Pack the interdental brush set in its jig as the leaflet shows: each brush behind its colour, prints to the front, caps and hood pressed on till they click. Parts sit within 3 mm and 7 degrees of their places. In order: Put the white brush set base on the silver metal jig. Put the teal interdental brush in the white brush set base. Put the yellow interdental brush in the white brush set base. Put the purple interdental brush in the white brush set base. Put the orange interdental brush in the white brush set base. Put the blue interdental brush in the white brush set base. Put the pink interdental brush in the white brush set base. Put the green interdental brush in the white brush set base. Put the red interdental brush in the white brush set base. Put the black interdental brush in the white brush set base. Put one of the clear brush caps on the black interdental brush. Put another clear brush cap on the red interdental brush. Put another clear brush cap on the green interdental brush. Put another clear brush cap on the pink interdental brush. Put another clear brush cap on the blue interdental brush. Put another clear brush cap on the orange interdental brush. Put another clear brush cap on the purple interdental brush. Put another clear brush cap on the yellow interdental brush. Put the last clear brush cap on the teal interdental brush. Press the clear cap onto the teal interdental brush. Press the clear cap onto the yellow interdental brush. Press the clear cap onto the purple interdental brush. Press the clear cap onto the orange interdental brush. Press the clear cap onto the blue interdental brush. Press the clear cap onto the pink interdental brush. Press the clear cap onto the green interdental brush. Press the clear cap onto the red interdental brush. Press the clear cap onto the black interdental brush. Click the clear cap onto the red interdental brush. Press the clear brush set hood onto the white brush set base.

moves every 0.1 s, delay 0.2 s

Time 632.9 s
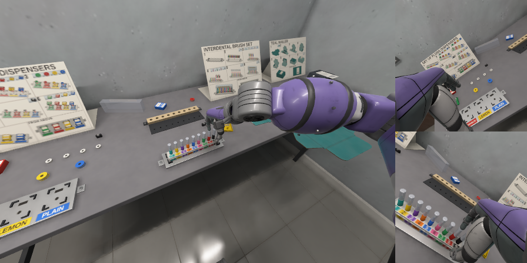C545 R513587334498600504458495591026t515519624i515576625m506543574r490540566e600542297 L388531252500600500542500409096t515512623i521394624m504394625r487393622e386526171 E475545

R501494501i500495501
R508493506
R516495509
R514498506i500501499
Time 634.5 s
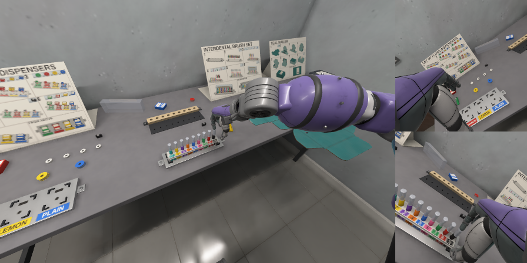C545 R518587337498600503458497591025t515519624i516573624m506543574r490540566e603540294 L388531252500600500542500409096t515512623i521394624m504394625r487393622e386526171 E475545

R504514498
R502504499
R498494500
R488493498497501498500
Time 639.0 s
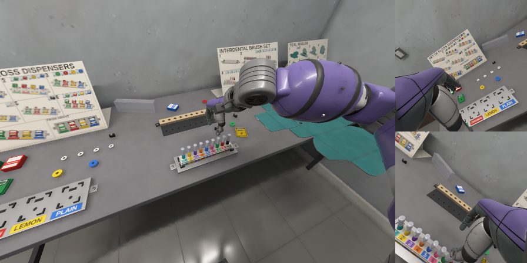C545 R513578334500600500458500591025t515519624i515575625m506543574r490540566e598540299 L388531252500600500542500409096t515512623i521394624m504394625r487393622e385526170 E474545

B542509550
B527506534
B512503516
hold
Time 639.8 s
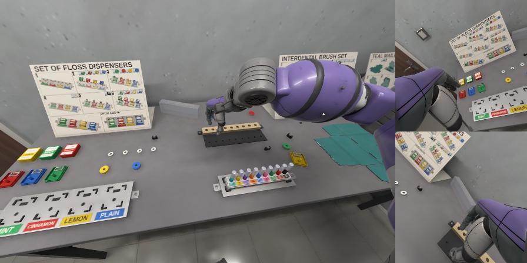C545 R513578334500600500458500591025t515519624i515575625m506543574r490540566e598540299 L388531252500600500542500409096t515512623i521394624m504394625r487393622e385526171 E475545

hold
hold
Rt499497501i500504501m500500503r500500501
Rt499488502i501514502m499503520r500499512
Rt500478501i504520501m498525542r498507536
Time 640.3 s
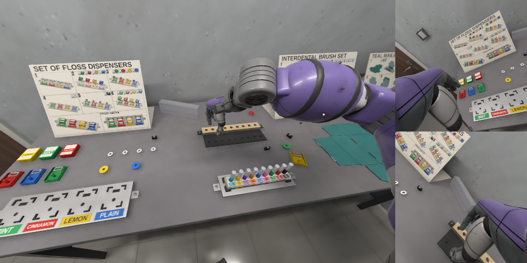C545 R513579334500600500458500591025t515519624i515575625m506543574r490540566e598540299 L388531252500600500542500409096t515512623i521394624m504394625r487393622e385526170 E475545

Rt500474498i505525498m498549545r497541553
Rt501481496i505517497m499557528r496559543
Rt500490497m500535508r497552519
Rm500519500r501531501
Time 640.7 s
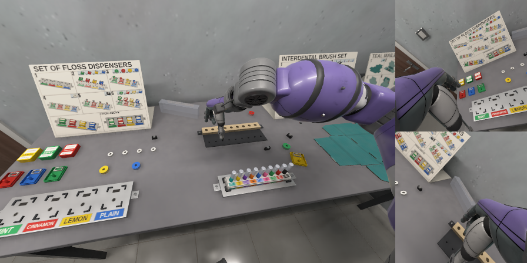C545 R513579334500600500458500591080t515494625i519601626m504577623r487561615e598540299 L388531252500600500542500409096t515512623i521394624m504394625r487393622e385526170 E475545

Ri500503499r501514497
hold
R499500501t500508502i500499500m500497500r501500499
R496500506t500514502i500492501m500491500r500493500
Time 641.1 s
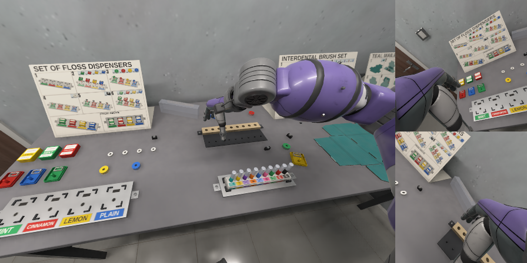C545 R513579334500600500458500591096t515488623i521603625m504606625r487605622e598540299 L388531252500600500542500409096t515512623i521394624m504394625r487393622e385526170 E475545

R491500514t500516501i500489500m500488500r500487500
R485500525500502500500t500512500i500494499m500488500r500488500
R479500534500504500500t500510500i500497498m500488500r500488500
R474500540500508500500t500506500i500494499m500488500r500489500
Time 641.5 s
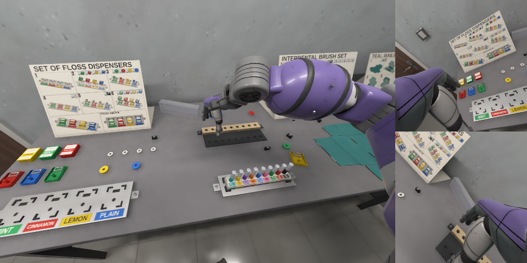C545 R511579338500600500458500591076t515503625i521592627m504596625r487596621e596541301 L388531252500600500542500409096t515512623i521394624m504394625r487393622e385526170 E475545

R472500543501513500500t500504500i500491500m500495500r500495500
R474500542501516500500t500502500i500496500m500496500r500496500e458504521
R475500540501517500500t500499500m500499500e456499519
R476499538501517500500t500505500i500499500m500498500
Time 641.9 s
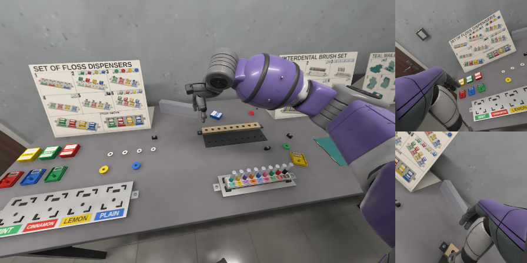C545 R500579355500600499472501596059t515510625i521585626m504584625r487585621e581545310 L388531252500600500542500409096t515512623i521394624m504394625r487393622e385526170 E475545

R476500537501517500500t500501500i500499500
R477500538501518500500t500503500i500498500m500498500
R475500539502518500500t500498500i500498500m499500500
R474502541502516500500m500501500
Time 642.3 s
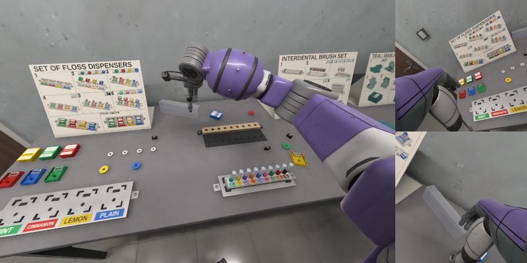C545 R490579372500600499497501600056t515513625i521584626m504582625r487583621e562545317 L388531252500600500542500409096t515512623i521394624m504394625r487393622e385526170 E475545

R473506543501515500500m500501500
R476512538501511500500
R480518532502506500500
R488520521502503500500
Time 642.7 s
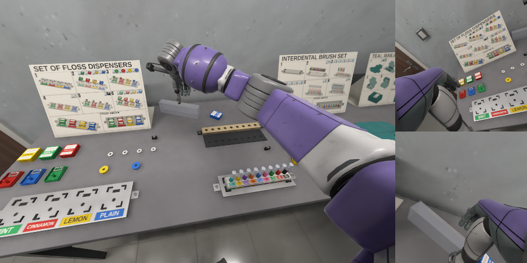C545 R479580389500600498520502598057t515511625i521583626m504583625r487583621e538542319 L388531252500600500542500409096t515512623i521394624m504394625r487393622e385526170 E475545

R494518511
R498511505
hold
hold
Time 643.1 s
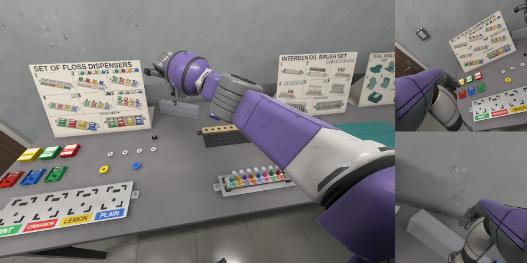C545 R475588397500600499523501597057t515511625i521583626m504583625r487583621e520541316 L388531252500600500542500409096t515512623i521394624m504394625r487393622e385526170 E475545

R500500500
R500501500
R500506500
R501511501
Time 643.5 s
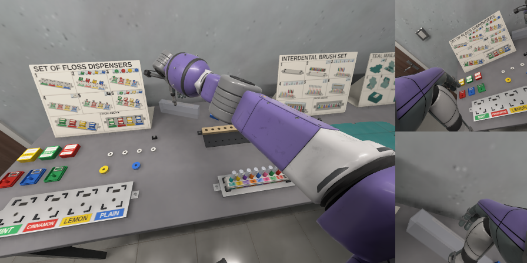C545 R475589397500600500523500597057t515511625i521583626m504583625r487583621e519541316 L388531252500600500542500409096t515512623i521394624m504394625r487393622e385526170 E475545

R501515501
R501518501501500500500
R501516501
R501513501
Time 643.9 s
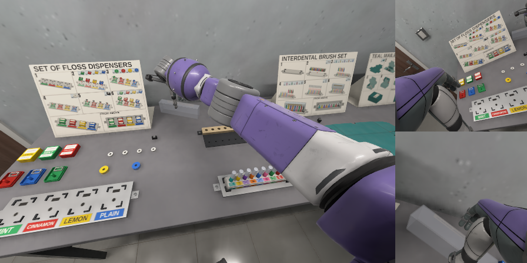C545 R475594397500600500523500597057t515511625i521583626m504583625r487583621e519543315 L388531252500600500542500409096t515512623i521394624m504394625r487393622e385526170 E475545

R500508500
hold
R500500500
hold
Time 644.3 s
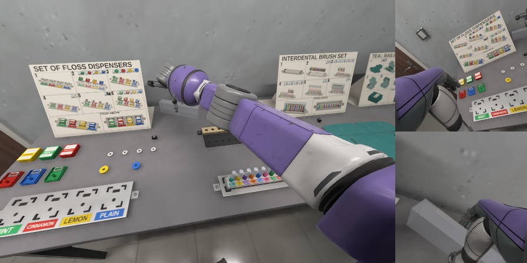C545 R475598397500600501523499597057t515511625i521583626m504583625r487583621e518546315 L388531252500600500542500409096t515512623i521394624m504394625r487393622e385526170 E475545

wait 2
Rt500504500i500496500m500495500r500495500
Rt500505500i500495500
Ri500495500m500495500r500495500
Rt500504500i500495500m500495500r500495500
Rt500504500i500495500m500495500r500495500
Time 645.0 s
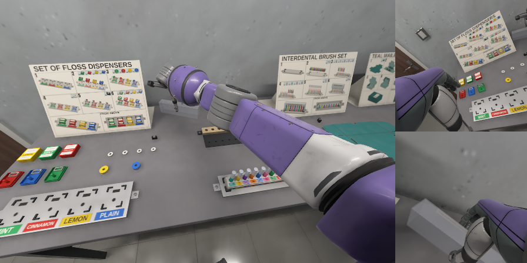C545 R475598397500600501523499597049t515515625i521579626m504578625r487579622e518546315 L388531252500600500542500409096t515512623i521394624m504394625r487393622e385526170 E475545

Rt500504500i500494500m500495500r500495500
Rt500504500i500494500m500495500r500495500
Rt500505500i500494500m500495500r500495500
Rt500505500i500494500m500495500r500495500
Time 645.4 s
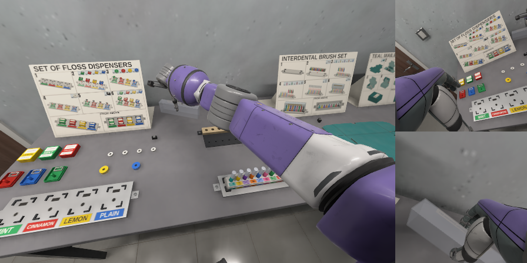C545 R475598397500600501523499597038t515519625i521572626m504572625r487573622e518546315 L388531252500600500542500409096t515512623i521394624m504394625r487393622e385526170 E475545

Rt500500499i500499500m500495500r500495500
Rt500503499i500497499m500499499r500494500
Rt501511498i500494498m500499499
Rt501519497i500491498m500498499r500498499
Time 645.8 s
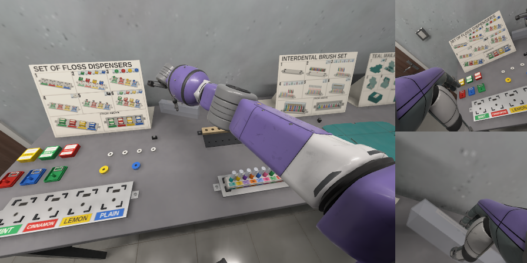C545 R475598397500600501523499597034t515519625i521569626m504568626r487567622e518546315 L388531252500600500542500409096t515512623i521394624m504394625r487393622e385526170 E475545

Rt501521496i500490498m500496499r500497499
R500496500
R500488500i500489497m500495498r501497499
R501476499
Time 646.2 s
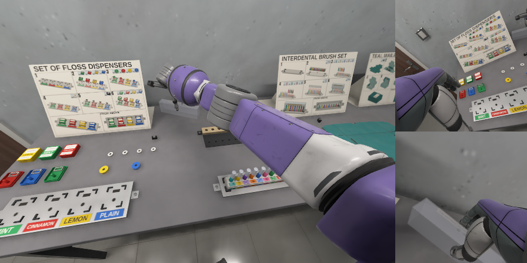C545 R475598397500600501523499597031t516522625i521569626m504568625r487566622e518546315 L388531252500600500542500409096t515512623i521394624m504394625r487393622e385526170 E475545

R504463495e518484509
R507458491500497500500
R510463487500491500500
R512473484500486500500
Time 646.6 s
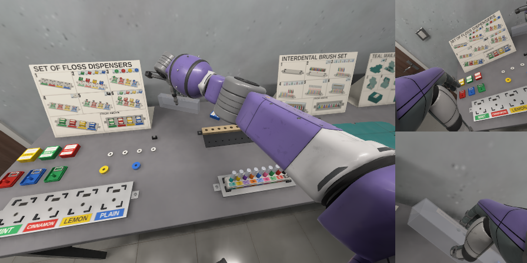C545 R476587396500600501523499597031t516522625i521568626m504567625r488566622e522542317 L388531252500600500542500409096t515512623i521394624m504394625r487393622e386526170 E475545

R514482483500483500500
R514488483500481500500
R514491482500481500500
R513494482499481500500
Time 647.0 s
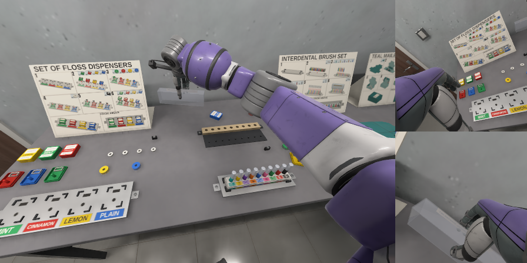C545 R481576390500600502502498600031t516522625i521568626m504567625r488566622e540541320 L388531252500600500542500409096t515512623i521394624m504394625r487393622e386526170 E475545

R512496483499481500500
R512498484500481500500
R512500484500481500500
R512499485500481501500e529499494
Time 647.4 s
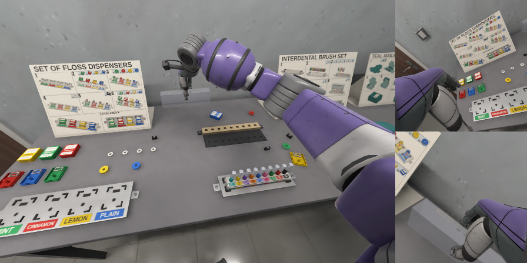C545 R486573382499600502474497597031t516522625i521568626m504567625r488566622e555542319 L388531252500600500542500409096t515512623i521394624m504394625r487393622e386526170 E475545

R512500486500481501500
R511500486500482501500t499519495
R510500486500481500500
R510500487500481500500
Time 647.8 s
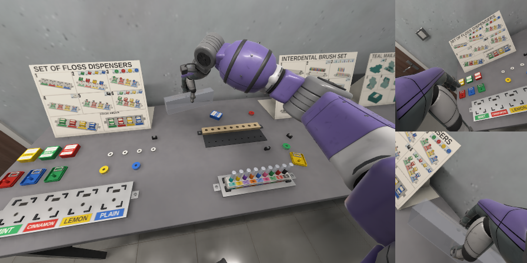C545 R491573376498600503449496586031t516522625i521568626m504567625r488566622e567543316 L388531252500600500542500409096t515512623i521394624m504394625r487393622e385526170 E475545

R510500487500481501500
R511500487500481501500
R511500488500482501500
R510500488500482501500
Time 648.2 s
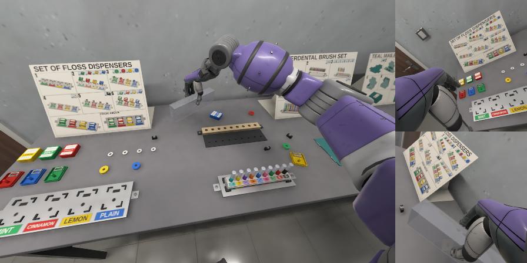C545 R496573370496600503427495568031t515522625i521568625m504567625r488566622e575544313 L388531252500600500542500409096t515512623i521394624m504394625r487393622e385526170 E475545

R509500487500481500500
R509500488499481500500
R509500489499482501500
R510500488500482501500
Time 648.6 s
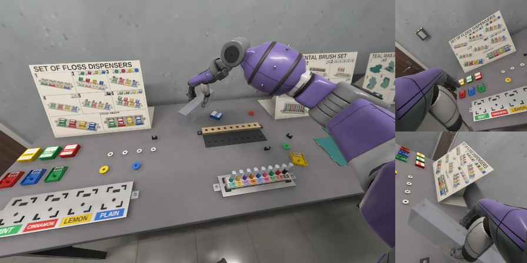C545 R500573364495600502411494545031t515522625i521568625m504567625r488566622e581544310 L388531252500600500542500409096t515512623i521394624m504394625r487393622e385526170 E475545

R510500488500482500500
R510499488500481500500
R509500488499481501500e503497499
R509501489499481501500e501498500
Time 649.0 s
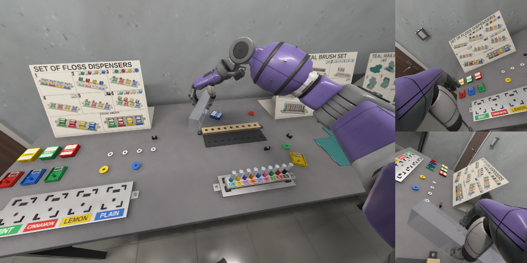C545 R504573359494600501402493520031t515522625i521568625m504567625r488566622e583545309 L388531252500600500542500409096t515512623i521394624m504394625r487393622e385526170 E475545

R509500489500481500500
R509500488500481500500
R509500488499482500500
R509500488499482501500
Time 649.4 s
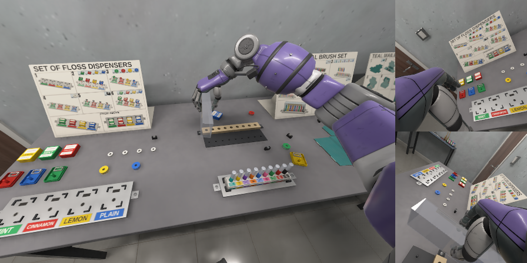C545 R507573354493600499401492491031t515522625i521568625m504567625r488566622e584544309 L388531252500600500542500409096t515512623i521394624m504394625r487393622e385526170 E475545

R509500488499482501500
R510500489499482500500
R509500488500481500500
R509500488500481500500
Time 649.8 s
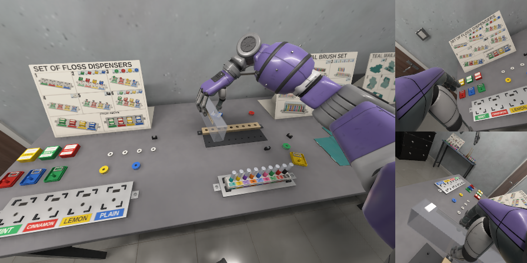C545 R511573349492600496407491465031t515522625i521568625m504567625r488566622e583545309 L388531252500600500542500409096t515512623i521394624m504394625r487393622e385526170 E475545

R509500488499481500500t501519496r500497499
R509500488499482500500
R510500487499482500500
R510500487499481500500e497497502
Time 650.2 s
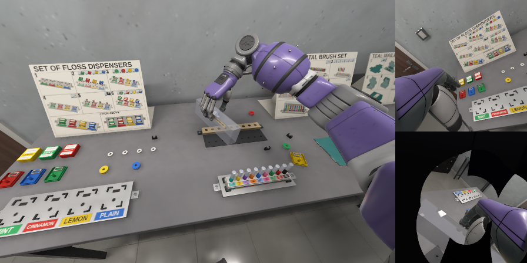C545 R515573343493600493420490441031t515522625i521568625m504567625r488566622e581546310 L388531252500600500542500409096t515512623i521394624m504394625r487393622e385526170 E475545

R510500487499481500500
R509499487499482500500
R510500487499482500500e499497501
R511500486499481500500e501492501
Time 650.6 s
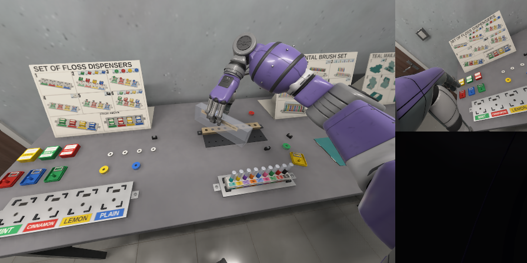C545 R520573338494599491439489421031t515522625i521568625m504567625r488566621e580545311 L388531252500600500542500409096t515512623i521394624m504394625r487393622e385526170 E475545

R511500486499481500500e502490501
R510500485499482500500e503492500
R511500485499482500500e504492499
R512499484500481500500e505487499
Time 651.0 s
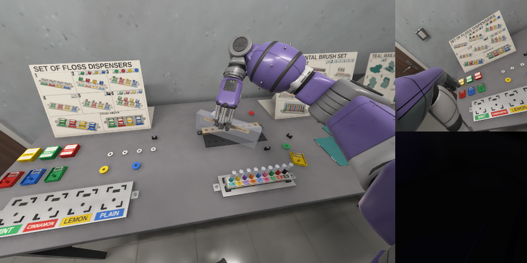C545 R524573331497599489464488408031t515522625i521568625m504567625r488566621e580543311 L388531252500600500542500409096t515512623i521394624m504394625r487393622e385526170 E475545

R513499483500481499500e506482499
R513500482499482499500e507481498
R514500481499482500500e509481496
R516500478499482500500e511481494
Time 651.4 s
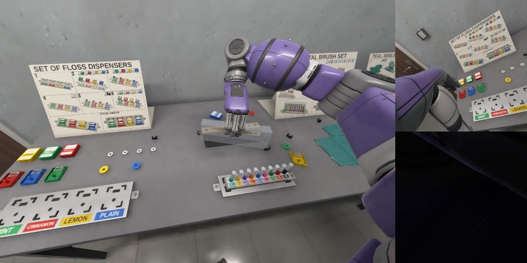C545 R529573324501599488490488401031t515522625i521568625m504567625r488566621e583537310 L388531252500600500542500409096t515512623i521394624m504394625r487393622e385526170 E475545

R519500475499483500500e515485491
R521499472499487500500e517490489
R525499467499493500500e525496482
R525499467
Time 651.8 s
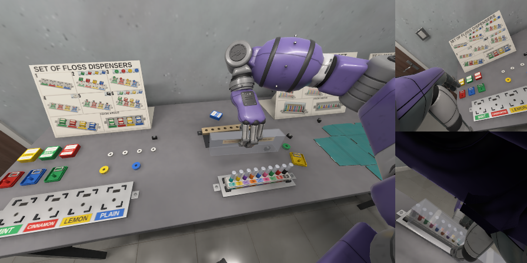C545 R537573314504599488516487402031t515522625i521568625m504567625r488566621e588530308 L388531252500600500542500409096t515512623i521394624m504394625r487393622e386526170 E475545

R521500474
R513501484
hold
hold
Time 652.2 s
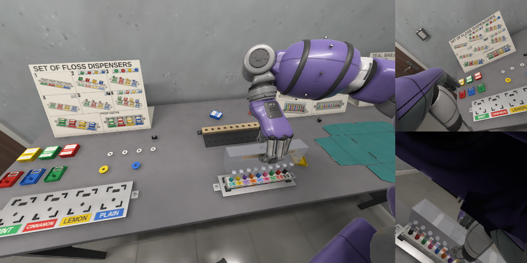C545 R546573302504599488519487403031t515522625i521568625m504567625r488566621e598529299 L388530252500600500542500409096t515512623i521394624m504394625r487393622e385526171 E475545

hold
R500500500
hold
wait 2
R501499499
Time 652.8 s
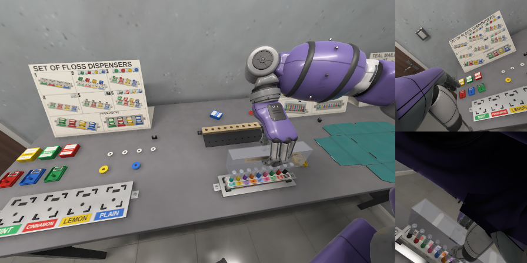C545 R547573301504599487519486403031t515522625i521568625m504567625r488566621e600529298 L388530252500600500542500409096t515512623i521394624m504394625r487393622e385526170 E475545

hold
R500500500
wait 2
R501508500501499499500
R501519500503498499500
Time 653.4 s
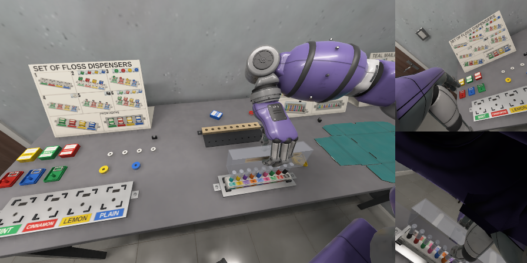C545 R547573301504599487519486403031t515522625i521568625m504567625r488566621e600529297 L388530252500600500542500409096t515512623i521394624m504394625r487393622e385526170 E475545

R501526499503498500500
R501528499
R501525500
R500519501
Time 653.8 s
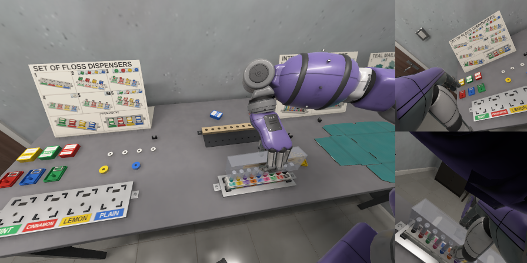C545 R547581301505599490521489403031t515522625i521568625m504567625r488566621e600531297 L388530252500600500542500409096t515512623i521394624m504394625r487393622e385526170 E475545

R500513500
R500508500
R502504500
R504502500
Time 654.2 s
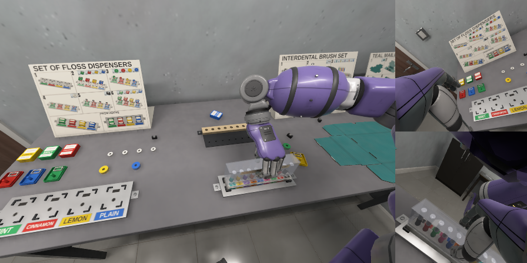C545 R547589301505599490521489403031t515522625i521568625m504567625r488566621e600533298 L388530252500600500542500409096t515512623i521394624m504394625r487393622e385526170 E475545

R504501500500500501500
R503501500500500502500
R502501498
R502501495500500501500
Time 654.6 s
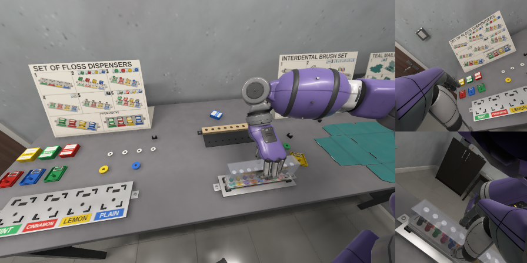C545 R549590301504599490521490403031t515522625i521568625m504567625r488566621e600533297 L388530252500600500542500409096t515512623i521394624m504394625r487393622e385526170 E475545

R501501494502500501500
R501501494505500501500
R501502495506500501500
R500503497507500501500
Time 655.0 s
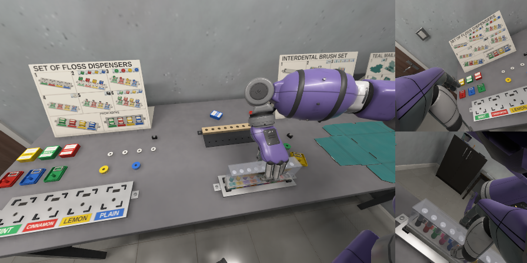C545 R549590299502600493521493403031t515522625i521568625m504567625r488566621e602533295 L388531252500600500542500409096t515512623i521394624m504394625r487393622e385526170 E475545

R500502498506500501500
R500501500504500500500
hold
R500501501
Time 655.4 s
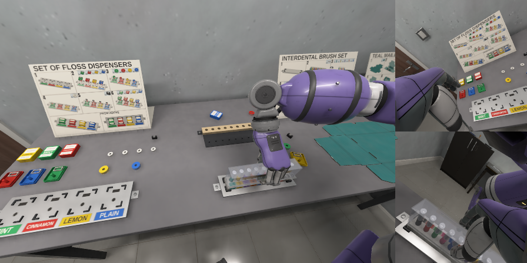C545 R549591298501600502521502402031t515521625i521568625m504567625r488566621e605533293 L388531252500600500542500409096t515512623i521394624m504394625r487393622e385526170 E475545

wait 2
R500502500t501524493i499488497m501495498
R500503500t503536487i499481494m501491497r500496499
R500504500t503541483i499477492m501489496r500495499
R500506500t504542482i499476492m501488496
R500508500
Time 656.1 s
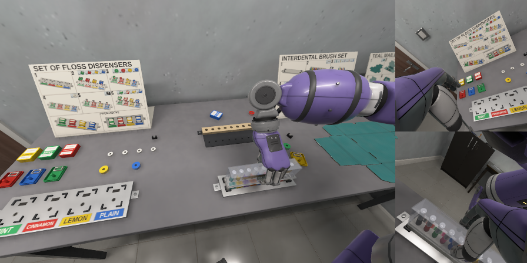C545 R549591298501600503521502402030t516523624i521568625m504567624r487566621e604533293 L388531252500600500542500409096t515512623i521394624m504394625r487393622e385526171 E475545

R500510500t503541483
R500512500t504541483m499489497
R501513500
R501513500
R500514501500501500500
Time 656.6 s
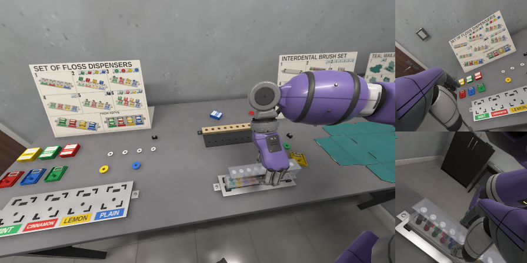C545 R549592299501600503522503402030t516523624i521567625m505567624r487565621e604533293 L388531252500600500542500409096t515512623i521394624m504394625r487393622e385526171 E475545

hold
R500513500
R500508500
R500502501
R500502501
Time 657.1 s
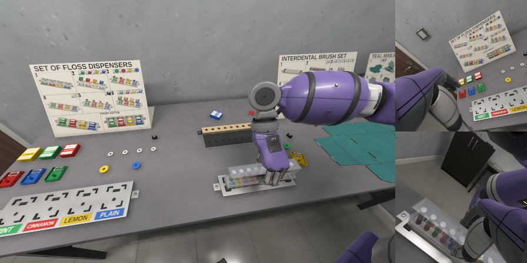C545 R549592299501600503522503402030t516522624i520567625m504566624r487565621e605533293 L388531252500600500542500409096t515512623i521394624m504394625r487393622e385526171 E475545

R500503500
hold
hold
R500502500t502522494i500487496m500494498r500497499
Rt501500500i500499500m500499500r500500501
